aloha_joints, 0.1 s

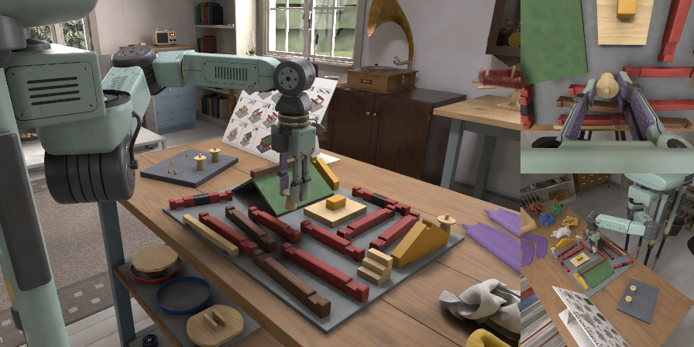R joints -60 105 81 123 73 89 -64, 621 -22 894, 0 0 -100, 2 -100 0, 33. Torso joints 618. Base. Camera 65 -613 1253, 58 73 -37, 78 -62 0
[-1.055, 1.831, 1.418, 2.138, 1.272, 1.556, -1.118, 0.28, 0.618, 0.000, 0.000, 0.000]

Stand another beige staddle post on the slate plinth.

[-1.091, 1.835, 1.397, 2.136, 1.257, 1.571, -1.085, 0.20, 0.618, 0.000, 0.000, 0.000]
